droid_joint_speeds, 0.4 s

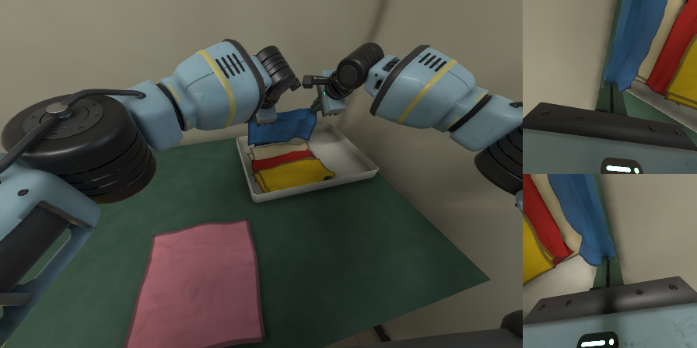R joints 124 33 -83 69 70 -61 -60, 770 -233 177, 65 12 -75, 74 11 66, 2. L joints 131 -10 -95 43 64 -74 -22, 736 -40 173, 64 11 -76, -75 -14 -65, 2. Torso joints 338. Base. Head -5 45. Camera 218 -7 440, 70 -6 -71, -9 -100 0

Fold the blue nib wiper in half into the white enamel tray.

[0.00, 0.00, 0.00, 0.00, 0.00, 0.00, 0.00, 0.99, 0.00, 0.00, 0.00, 0.00, 0.00, 0.00, 0.00, 1.00, 0.000, 0.000, 0.000, 0.000, 0.00, 0.00]
